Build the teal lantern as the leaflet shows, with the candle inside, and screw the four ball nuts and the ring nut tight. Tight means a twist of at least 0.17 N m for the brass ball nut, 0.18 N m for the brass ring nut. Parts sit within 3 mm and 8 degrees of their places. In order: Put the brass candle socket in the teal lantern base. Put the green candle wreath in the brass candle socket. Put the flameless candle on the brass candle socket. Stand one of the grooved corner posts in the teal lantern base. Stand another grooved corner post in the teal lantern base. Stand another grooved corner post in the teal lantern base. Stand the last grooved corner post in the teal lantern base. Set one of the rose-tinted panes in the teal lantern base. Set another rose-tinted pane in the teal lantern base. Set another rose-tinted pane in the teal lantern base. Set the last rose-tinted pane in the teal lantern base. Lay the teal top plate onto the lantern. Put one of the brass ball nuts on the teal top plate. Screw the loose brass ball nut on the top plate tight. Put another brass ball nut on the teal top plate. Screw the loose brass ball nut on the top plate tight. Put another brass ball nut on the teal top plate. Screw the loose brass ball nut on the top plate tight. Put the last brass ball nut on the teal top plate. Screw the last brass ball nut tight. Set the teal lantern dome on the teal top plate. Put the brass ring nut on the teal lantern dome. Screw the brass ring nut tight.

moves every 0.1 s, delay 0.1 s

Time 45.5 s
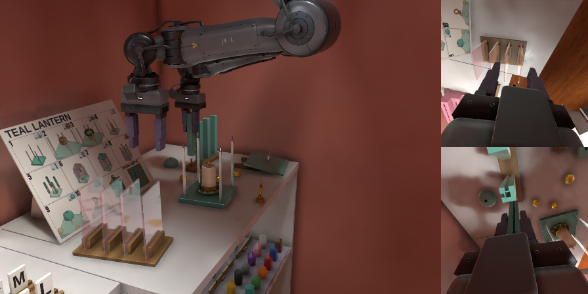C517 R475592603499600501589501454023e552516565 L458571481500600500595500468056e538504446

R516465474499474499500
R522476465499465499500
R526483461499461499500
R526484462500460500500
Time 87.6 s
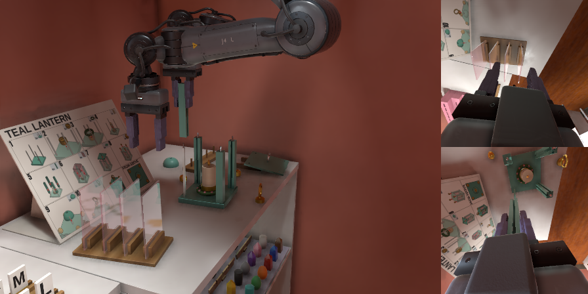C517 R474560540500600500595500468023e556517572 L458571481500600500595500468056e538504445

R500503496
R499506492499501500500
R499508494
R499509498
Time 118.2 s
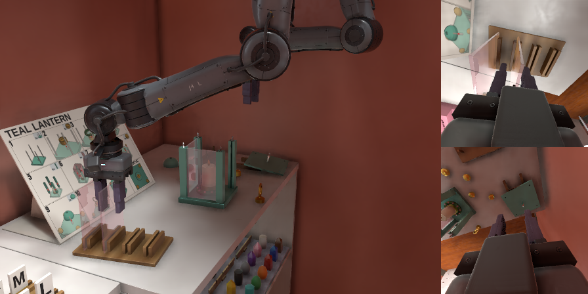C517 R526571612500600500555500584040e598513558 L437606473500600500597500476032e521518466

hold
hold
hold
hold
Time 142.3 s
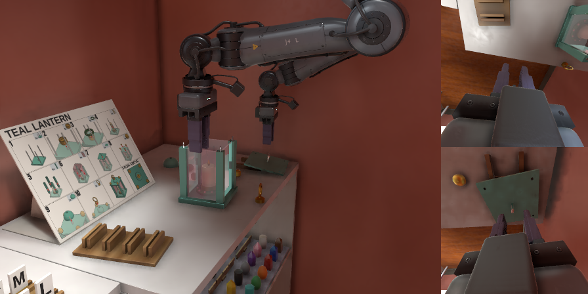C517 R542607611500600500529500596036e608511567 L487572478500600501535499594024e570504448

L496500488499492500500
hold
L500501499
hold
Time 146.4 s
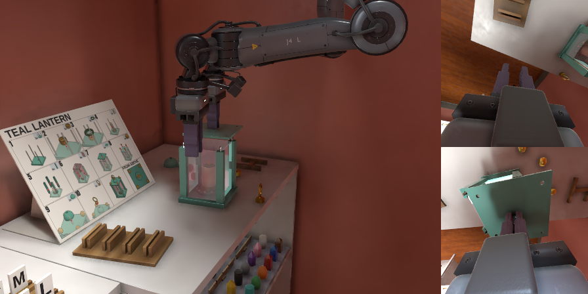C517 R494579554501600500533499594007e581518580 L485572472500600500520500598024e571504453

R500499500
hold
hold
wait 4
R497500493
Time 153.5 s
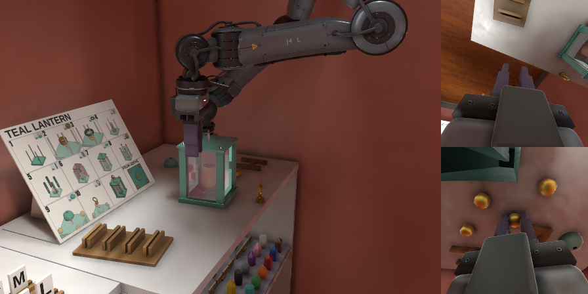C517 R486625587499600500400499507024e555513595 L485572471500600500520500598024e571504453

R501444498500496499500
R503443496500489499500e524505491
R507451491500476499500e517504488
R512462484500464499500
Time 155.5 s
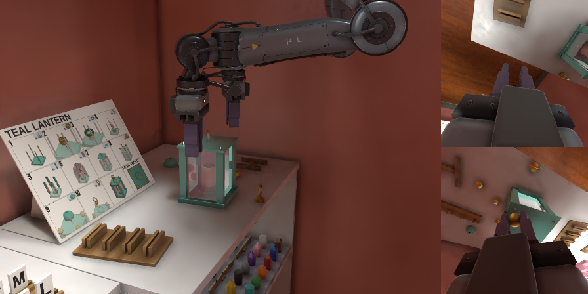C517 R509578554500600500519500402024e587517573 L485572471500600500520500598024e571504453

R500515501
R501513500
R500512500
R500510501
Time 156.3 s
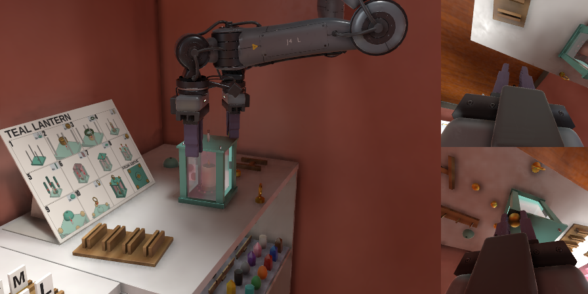C517 R509585554500600500519500402024e582517587 L485572472500600500520500598024e571504453

hold
R500503500500524500500
R500503500500549500500
R500503500500557500500
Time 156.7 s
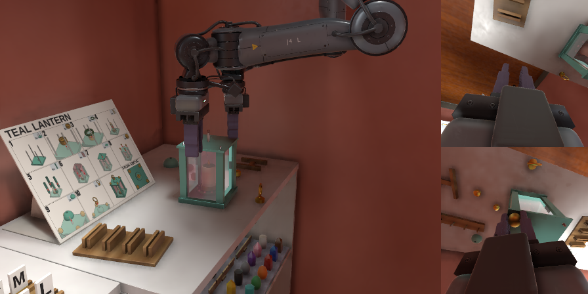C517 R509585554500600500493500400024e584517586 L485572472500600500520500598024e571504453

R500503500500558500500
R500503500500558500500
R500502500500558500500
R500502500500558500500
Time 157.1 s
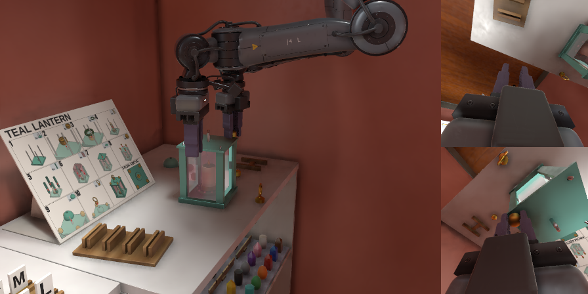C517 R509585554500600500419500442024e589517584 L485572472500600500520500598024e571504453

R500502500500558500500
R500502501500558500500
R500502501500558500500
R501502501500557500500
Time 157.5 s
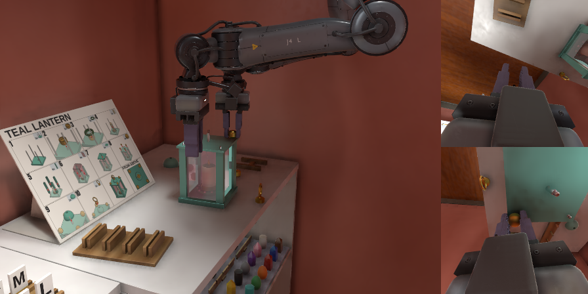C517 R509585554500600500401500516024e593516584 L485572472500600500520500598024e571504453

R501502501500558501500
R501502501500558500500
R501502500500558500500
R501502500500558500500
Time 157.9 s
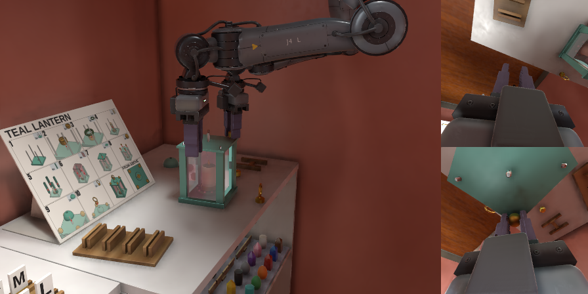C517 R509586554499600500459499591024e593516583 L485572471500600500520500598024e571504453

R501502500499558500500e494501488
R501501500500557500500
R501501500500558499500
R501501500499558500500
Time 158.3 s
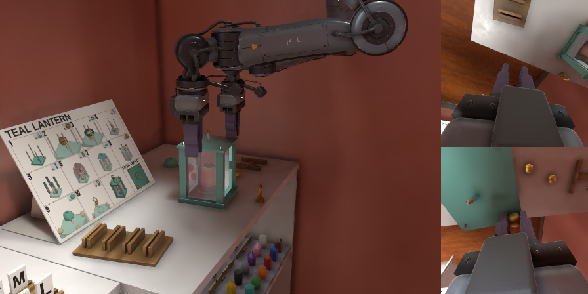C517 R509586554499600501544499590024e591517580 L485572471500600500520500598024e571504453

R501501500499558500500
R501501499499558500500
R501501499500558500500
R501501499499557499500e496499485
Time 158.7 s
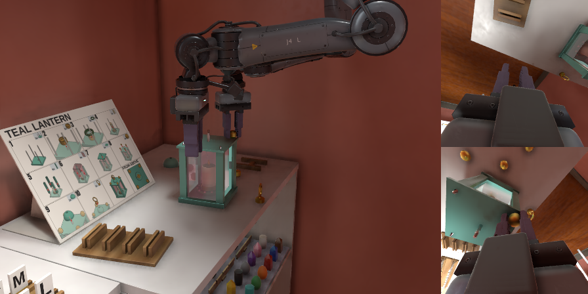C517 R509586554500600501598500522024e587517574 L485572472500600500520500598024e571504453

R501501499499558500500e502499494
R501501499500558500500e502499498
R501501499500557499500e500500498
R501501499500557500500e501499497
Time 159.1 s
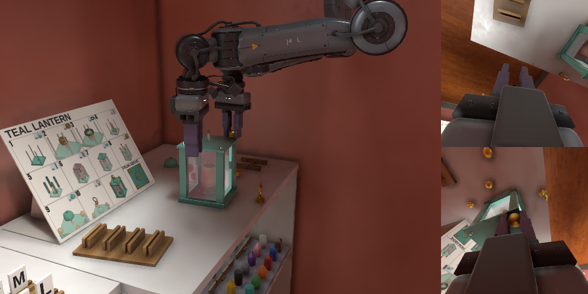C517 R509586554500600500585500447024e586517570 L485572472500600500520500598024e571504453

R501501499500558500500e501500498
R501500499499557500500e500500497
R501501499499554500514e500498493
R500501499500539499508
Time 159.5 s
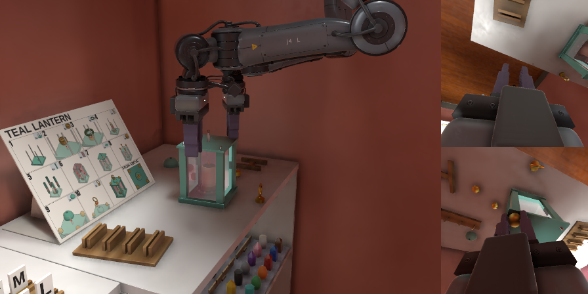C517 R509586554500600500503500400024e586517569 L485572472500600500520500598024e571504453

R500500499500522499500
R500500499500510500500
hold
hold
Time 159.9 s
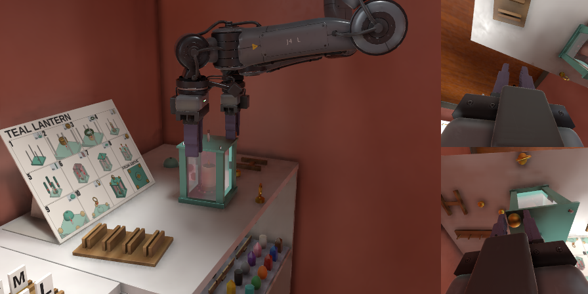C517 R509586554500600500472500404032e585517566 L485572471500600500520500598024e571504453

hold
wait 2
R500501500499476500500
R500501500499451500500
R501500501500443501500
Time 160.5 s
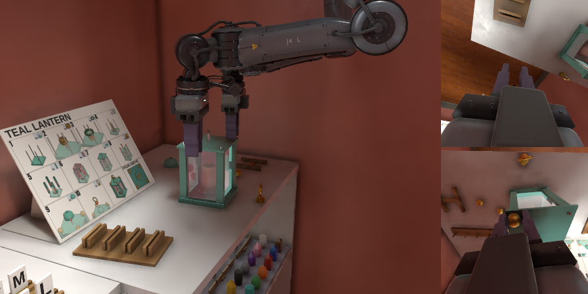C517 R509586554500600500478500403032e585517568 L485572471500600500520500598024e571504453

R500499501500443501500
R500500500500443500500
R500500500500443500500
R500500500499443500500
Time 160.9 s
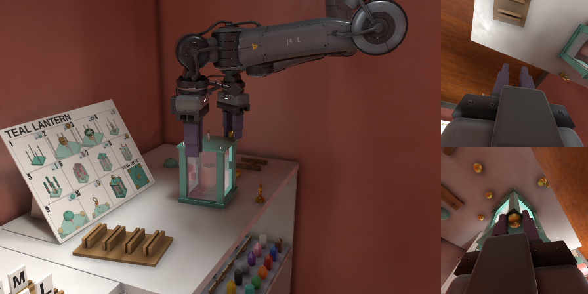C517 R509586554501600501569500427032e589517577 L485572472500600500520500598024e571504453

R500500500499444500500
R500500500499444500500
R500500500500444500500
R500500500500443500500
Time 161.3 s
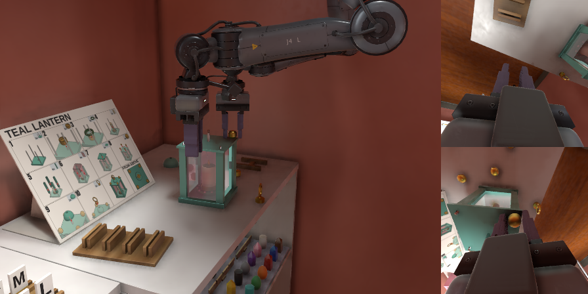C517 R509586554501600501600499507032e592516581 L485572472500600500520500598024e571504453

R500500500499443500500
R500500500499444500500
R500500500500444500500
R500500500500443500500
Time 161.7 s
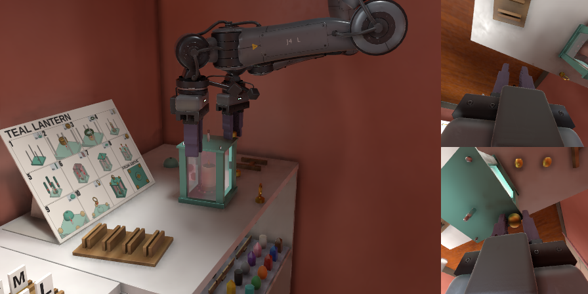C517 R509586554500600501558500582032e593516584 L485572472500600500520500598024e571504453

R500500500499443500500
R500500499499444500500
R500500500500444500500e490501503
R499500501500444500500
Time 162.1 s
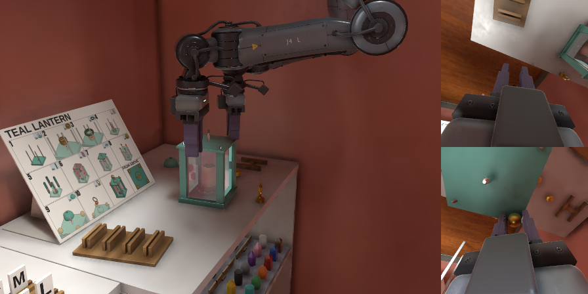C517 R509586554500600500484500599032e592516585 L485572472500600500520500598024e571504453

R499500501500443500500
R500500499500443500500
R500500500500443499500
R500501500500443499500
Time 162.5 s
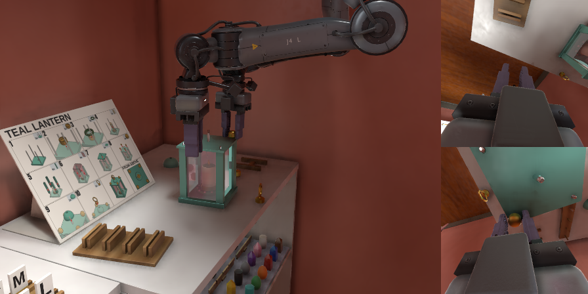C517 R509586554499600500414499550032e586517587 L485572471500600500520500598024e571504453

R500500499500444500500
R500500500500444500500e485500509
R500500501500443500500e494500502
R501501499500443499500e500500497
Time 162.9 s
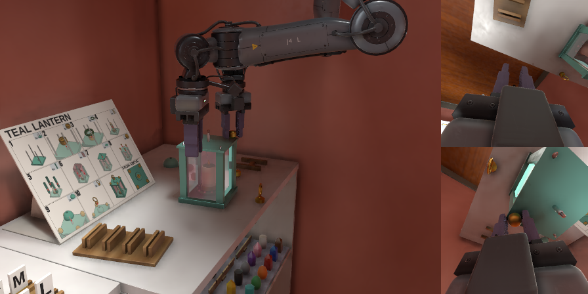C517 R509586554499600500411499455032e579517591 L485572472500600500520500598024e571504453

R501500499500443499500e501501496
R500500500500443500500e502501497
R499500501500446500482e503501498
R500500500500461500500e502500499
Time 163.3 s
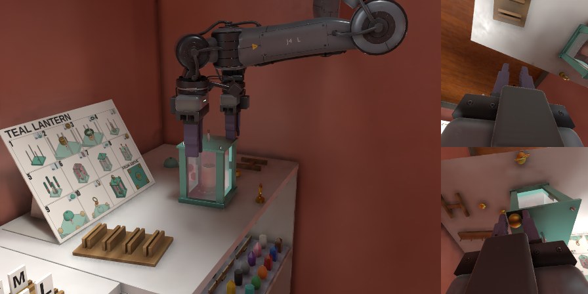C517 R509586554500600500468500405032e579517590 L485572471500600500520500598024e571504453

R500500500500478500500
R500500500500490500500e501500500
hold
hold
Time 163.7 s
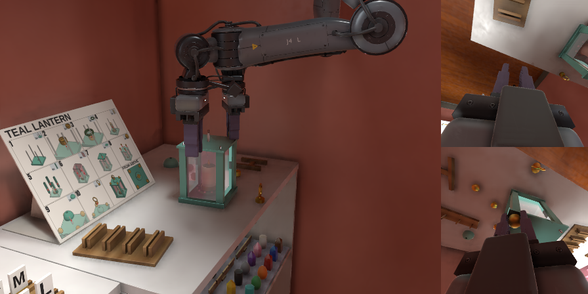C517 R509586554501600500518500402024e579517589 L485572472500600500520500598024e571504453

hold
hold
hold
R500500500500525500500
R500501500500549500500
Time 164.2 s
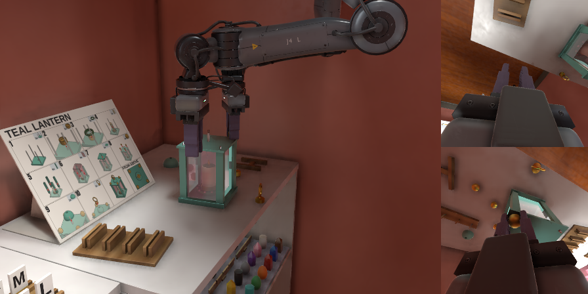C517 R509586554501600500519500402024e579517589 L485572472500600500520500598024e571504453

R500501500500557500500
R500501500500557500500
R500501500500557500500
R500501501500558500500
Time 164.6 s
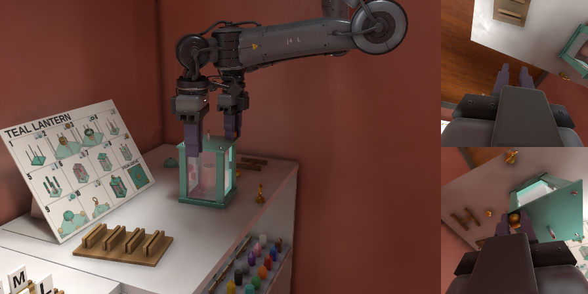C517 R509586554500600500442500418024e587517586 L485572472500600500520500598024e571504453

R500500501500558500500
R500500501500557500500
R500500501500557500500
R500500501500557500500
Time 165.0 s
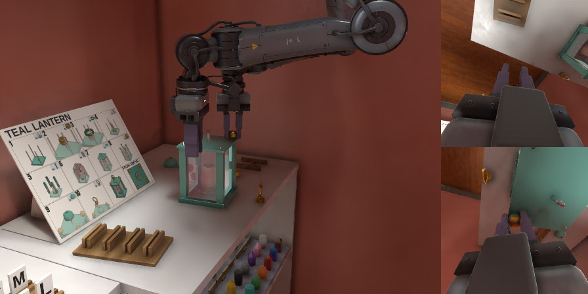C517 R509586554500600500400500505024e591516585 L485572471500600500520500598024e571504453

R501500501500557500500
R501500501500557500500
R501500501500557500500
R501500501500557500500
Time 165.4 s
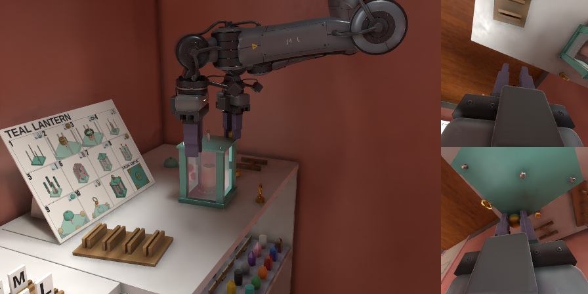C517 R509586554500600500441500581024e593516583 L485572471500600500520500598024e571504453

R501500500500557500500
R501500500500556500500
R501500500500556500500
R501500500500557500500
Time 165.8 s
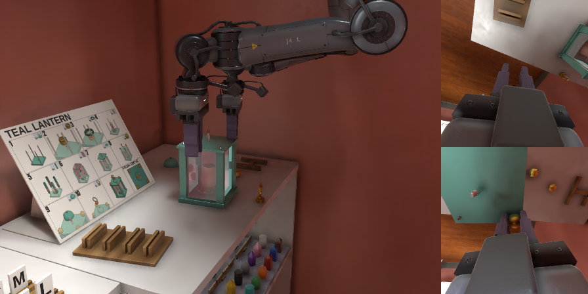C517 R509586554499600500525500597024e592516581 L485572471500600500520500598024e571504453

R501500500500557500500
R501500499499556500500
R501500499499556500500e490502480
R501500499500557500500
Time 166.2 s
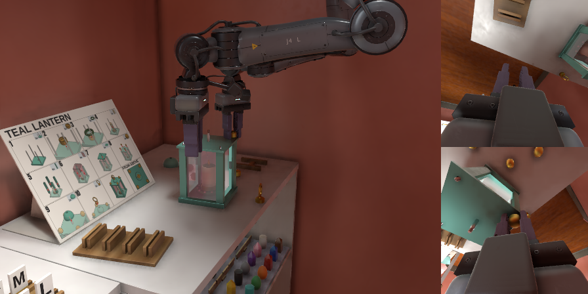C517 R509586554500600501591500542024e590517577 L485572472500600500520500598024e571504453

R501500499500557500500
R501500499499557500500e497498484
R501500499499557500500e501499494
R500500499499556500500e500499496
